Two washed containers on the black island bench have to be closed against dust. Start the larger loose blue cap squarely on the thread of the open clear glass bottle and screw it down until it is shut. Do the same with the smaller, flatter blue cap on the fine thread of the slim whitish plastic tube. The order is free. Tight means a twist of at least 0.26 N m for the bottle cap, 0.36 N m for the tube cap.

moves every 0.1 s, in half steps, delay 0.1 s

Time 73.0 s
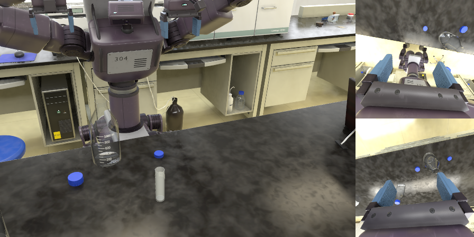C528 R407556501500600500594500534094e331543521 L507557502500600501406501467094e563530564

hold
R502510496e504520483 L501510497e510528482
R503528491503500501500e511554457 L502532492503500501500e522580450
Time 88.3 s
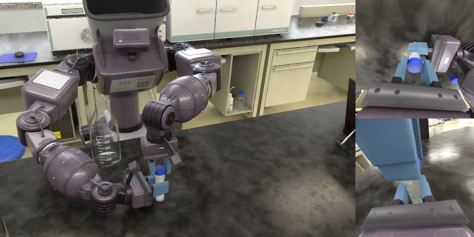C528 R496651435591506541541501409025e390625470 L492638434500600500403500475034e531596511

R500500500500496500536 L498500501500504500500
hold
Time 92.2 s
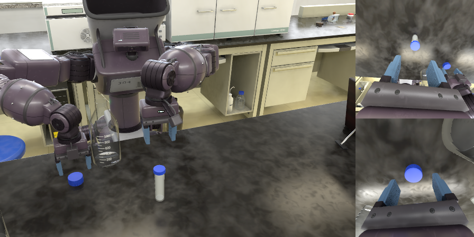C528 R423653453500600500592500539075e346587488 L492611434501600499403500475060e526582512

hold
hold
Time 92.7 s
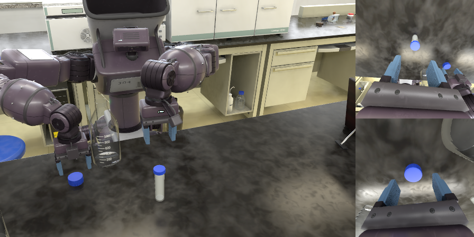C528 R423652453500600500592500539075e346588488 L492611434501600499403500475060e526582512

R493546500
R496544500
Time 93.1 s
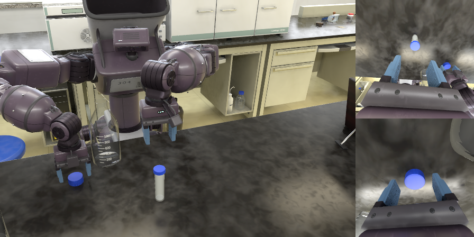C528 R422660453500600500592500539075e346590487 L492611434501600499403500475060e526582512

hold
R500504500
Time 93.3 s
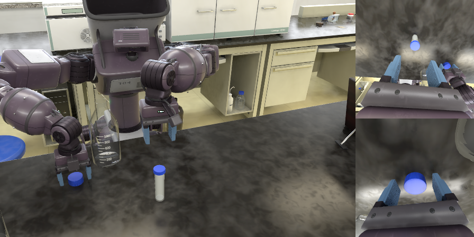C528 R422663453500600500592500539075e347590487 L492611434501600499403500475060e526583512

hold
R500502500500500500460
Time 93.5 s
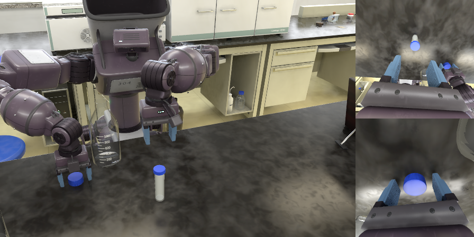C528 R422664453500600500592500539075e347590486 L492611434501600499403500475060e526582512

R500502500500500500460
R500500500500500500460
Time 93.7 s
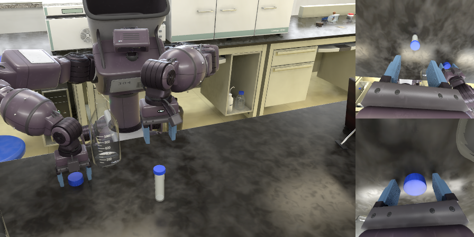C528 R422664453500600500592500539075e347590486 L492611434501600499403500475060e526583512

hold
R500500500500500500460
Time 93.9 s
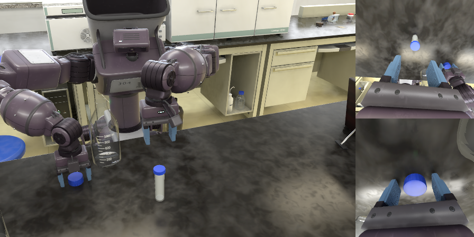C528 R422664453500600500592500539065e347590486 L492611434501600499403500475060e526583512

R500502500500500500460
R500502500500500500490
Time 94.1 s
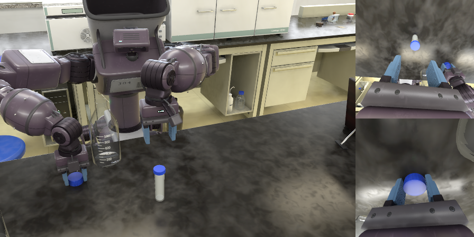C528 R422664453500600500592500539046e347590487 L492611434501600499403500475060e526582512

R500502500500500500490
R500502500500500500490
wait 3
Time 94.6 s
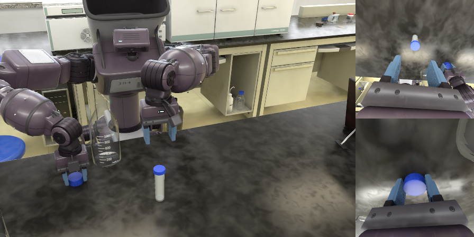C528 R422664453500600500592500539046e347590486 L492611434501600499403500475060e526583512

hold
R500478500
R503452501
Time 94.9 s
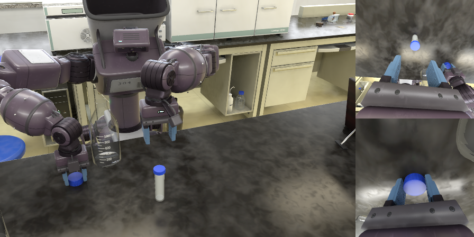C528 R422664453500600500592500539046e347590486 L492611434501600499403500475060e526583512

R505424504498494501500
R505410508498490501500
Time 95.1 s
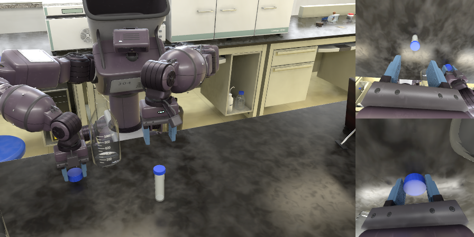C528 R422657453500600500592500540046e346589487 L492611434501600499403500475060e526583512

R508400512500486500500e494468513
R509396513502482499500
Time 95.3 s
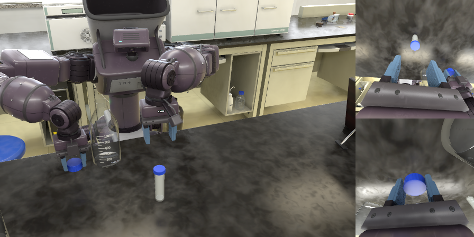C528 R423647454500600499590500543046e345587489 L492611434501600499403500475060e526582512

R510392515500480500500
R511392517500482500500
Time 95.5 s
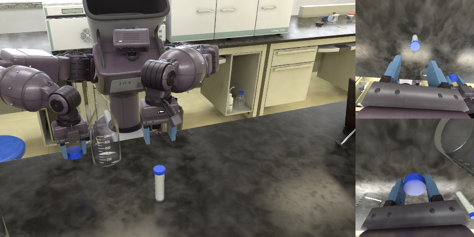C528 R424636456501600500587500550046e345583490 L492611434501600499403500475060e526582512

R512394518501482502500
R517396522501482502500
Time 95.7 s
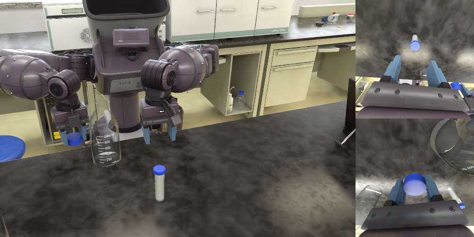C528 R425625458501600499583500555046e345581491 L492611434501600499403500475060e526582512

R521398532500482500500
R527404542500480500500
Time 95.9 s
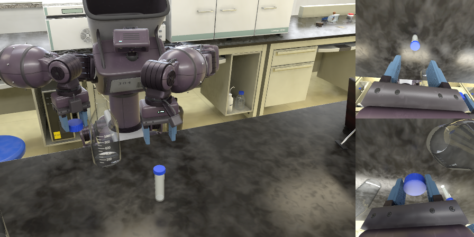C528 R427614460500600500579500561046e346579491 L492611434501600499403500475060e526582512

R537420557500480500500e527480487
R547440569500482500500e537486481
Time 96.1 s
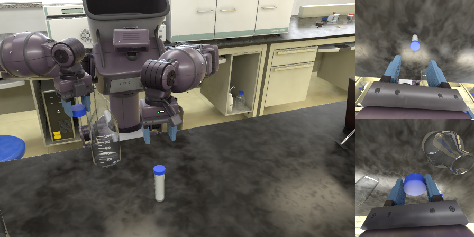C528 R431602467500600499574500568046e349575490 L492611434501600499403500475060e526582512

R549466573500484500500e534486483
R547484569503486501500
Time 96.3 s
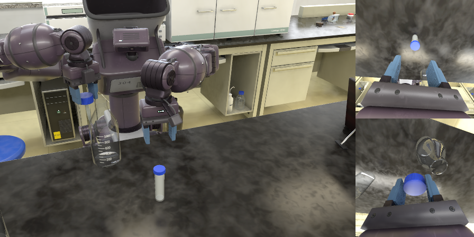C528 R436598475500600499570501572046e353574488 L492611434501600499403500475060e526583512

R537496557502490499500
R528502544
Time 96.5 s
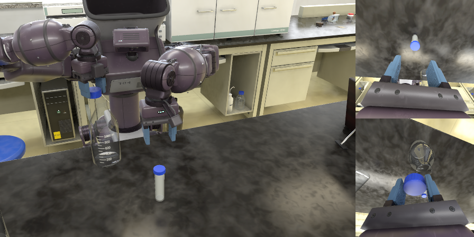C528 R439598480500600500567500574046e355573487 L492611434501600499403500475060e526582512

R514504522
hold
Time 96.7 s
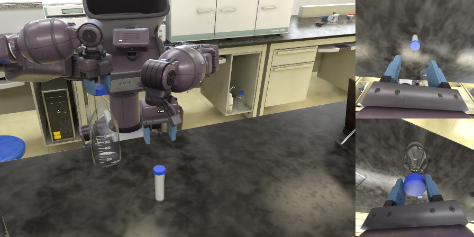C528 R442598484500600499566500575046e357572486 L492611434501600499403500475060e526582512

R500502500
hold
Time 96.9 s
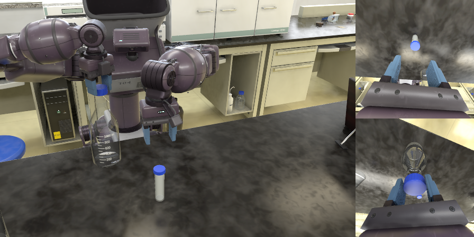C528 R442598484500600500566500575046e357572486 L492611434501600499403500475060e526582512

R500502500
R499510498
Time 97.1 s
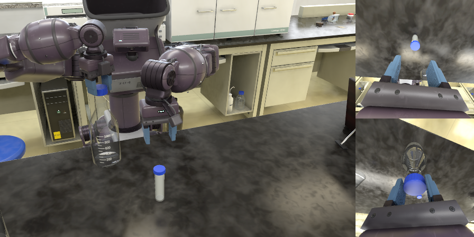C528 R442598484501600500566500575046e357572486 L492611434501600499403500475060e526582512

R498520497
R498524497
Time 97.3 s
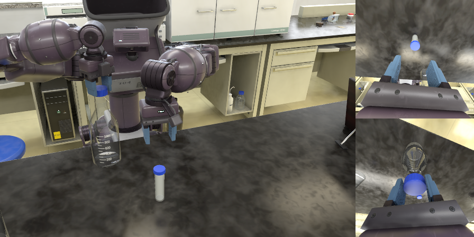C528 R442600484500600500566500575046e357572486 L492611434501600499403500475060e526582512

R499522498
R500516500
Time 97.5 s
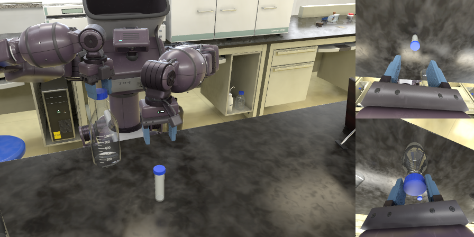C528 R442602483501600500566500575046e357573486 L492611434501600499403500475060e526582512

R500512500
R500512500
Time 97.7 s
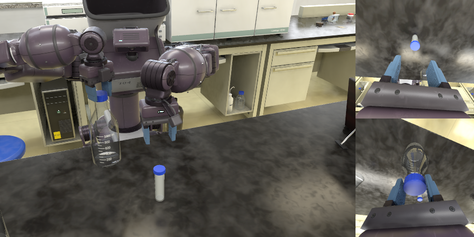C528 R442604483500600500566500575046e357574486 L492611434501600499403500475060e526582512

R500512500
R500512500
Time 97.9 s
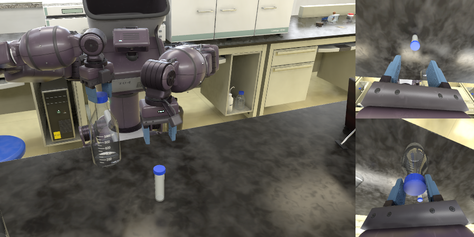C528 R441605483500600500566500575046e356574486 L492611434501600499403500475060e526582512

R500510500
R500510500
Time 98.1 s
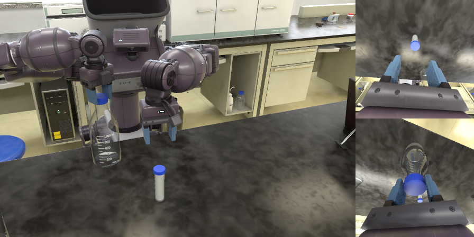C528 R441606483501600500566500575046e356575486 L492611434501600499403500475060e526582512

R500510500
R500512500
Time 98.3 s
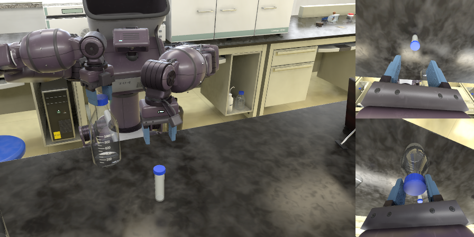C528 R441607483500600500566500575046e356575485 L492611434501600499403500475060e526582512

R500512500
R500510500
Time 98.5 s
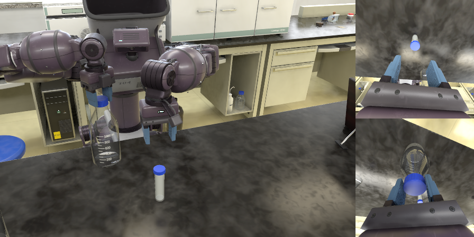C528 R441608483500600500566500575046e356576485 L492611434501600499403500475060e526582512

R500508500
R500506500
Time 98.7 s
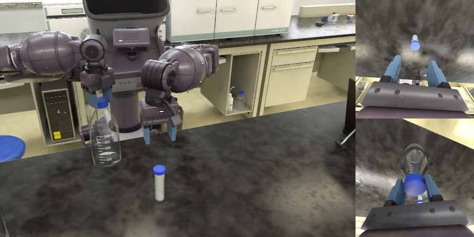C528 R442609483500600500566500575046e356576485 L492611434501600499403500475060e526582512

R500508500
hold
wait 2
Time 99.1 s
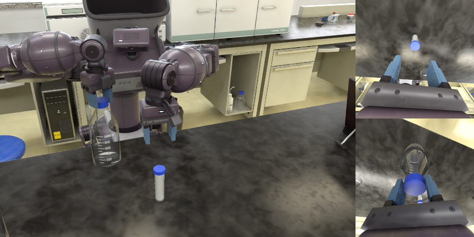C528 R442609483500600500566500575046e356576485 L492611434501600499403500475060e526582512

R498510501500504500500
R498514501500522500500
R498520501500546500500
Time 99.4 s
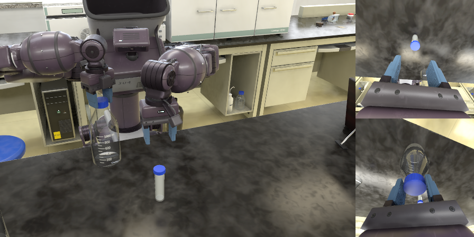C528 R442609483500600500567500574046e356576485 L492611434501600499403500475060e526582512

R500522500502564499500
R500524500503574501500
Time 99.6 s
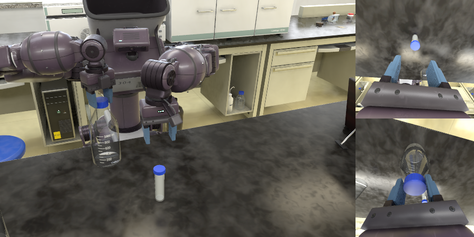C528 R442609483500600499581500559046e356576485 L492611434501600499403500475060e526582512

R498526501503578501500
R498526501502580499500
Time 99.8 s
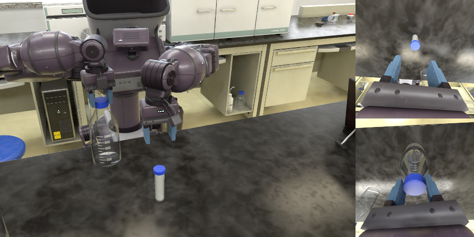C528 R442609483500600499591500542046e356576485 L492611434501600499403500475060e526583512

R498526501502580499500
R497526499504580500500
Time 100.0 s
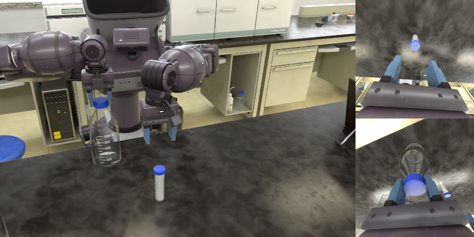C528 R442609484500600499599500515046e356576485 L492611434501600499403500475060e526583512

R497526499504578500500
R497526499503578501500
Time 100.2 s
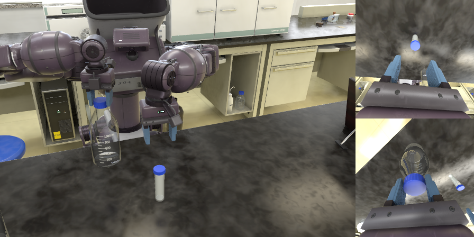C528 R442609483501600499599499486046e356576485 L492611434501600499403500475060e526583512

R497526499502580499500
R497526499502580499500
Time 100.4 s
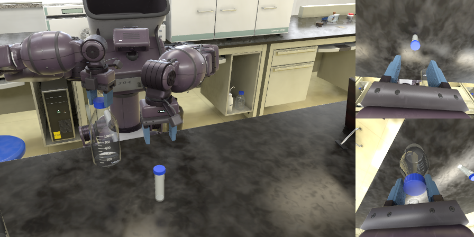C528 R442609483500600499592499460046e356576485 L492611434501600499403500475060e526583512

R497526499503580501500
R497526499503580501500
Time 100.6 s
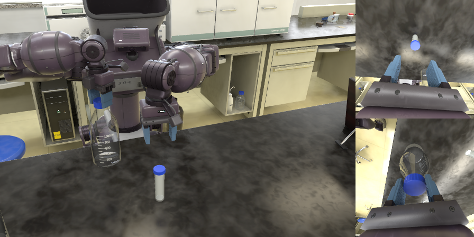C528 R442609483501600499577499436046e356575485 L492611434501600499403500475060e526583512

R496526500502580499500
R496526500502580499500
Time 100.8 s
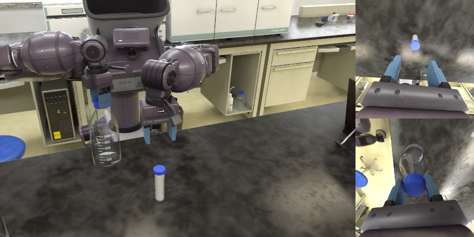C528 R442609483500600499556499417046e356575485 L492611434501600499403500475060e526583512

R496526500502580499500
R497526499503578501500
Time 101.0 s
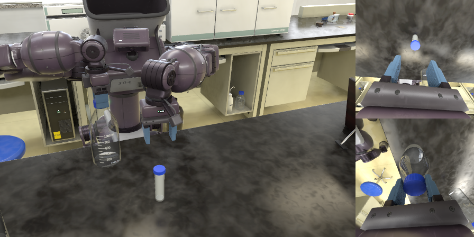C528 R442609483501600498530498405046e356575486 L492611434501600499403500475060e526583512

R496526500504578500500
R497528502503580501500
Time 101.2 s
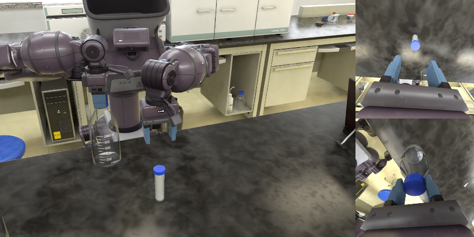C528 R442610483501600498503498400046e356575486 L492611434501600499403500475060e526583512

R497528502503580501500
R497528502503580501500
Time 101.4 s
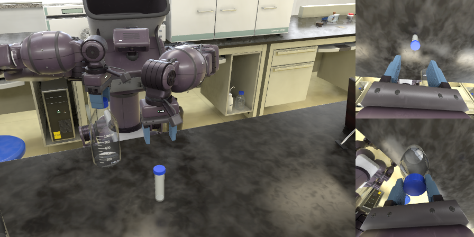C528 R442610483501600498475499403046e356575486 L492611434501600499403500475060e526582512

R496528500504580500500
R497528502504578500500
